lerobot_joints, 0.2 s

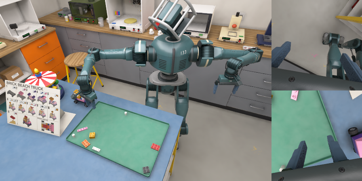R joints 92 93 -91 99 -90 91 38, 355 -527 106, -1 -1 -100, -53 -85 1, 46. L joints 133 96 -119 144 -82 102 -130, 249 328 148, 0 1 -100, 0 -100 -1, 110. Torso joints 386. Base. Camera 1116 -137 906, -75 -9 -66, -8 100 -5
{"right_j1.pos": 91.9, "right_j2.pos": 92.5, "right_j3.pos": -91.2, "right_j4.pos": 99.1, "right_j5.pos": -90.4, "right_j6.pos": 91.2, "right_j7.pos": 38.4, "right_grip.pos": 42, "left_j1.pos": 132.9, "left_j2.pos": 96.2, "left_j3.pos": -118.9, "left_j4.pos": 144.2, "left_j5.pos": -81.6, "left_j6.pos": 101.7, "left_j7.pos": -130.0, "left_grip.pos": 100, "t1.pos": 385.6, "forward.pos": 0.0, "left.pos": 0.0, "turn_left.pos": 0.0}

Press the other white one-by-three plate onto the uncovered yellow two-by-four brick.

{"right_j1.pos": 89.0, "right_j2.pos": 84.4, "right_j3.pos": -92.0, "right_j4.pos": 90.8, "right_j5.pos": -90.6, "right_j6.pos": 87.5, "right_j7.pos": 40.4, "right_grip.pos": 42, "left_j1.pos": 133.0, "left_j2.pos": 96.3, "left_j3.pos": -118.8, "left_j4.pos": 144.3, "left_j5.pos": -81.5, "left_j6.pos": 101.7, "left_j7.pos": -130.0, "left_grip.pos": 100, "t1.pos": 385.6, "forward.pos": 0.0, "left.pos": 0.1, "turn_left.pos": 0.0}
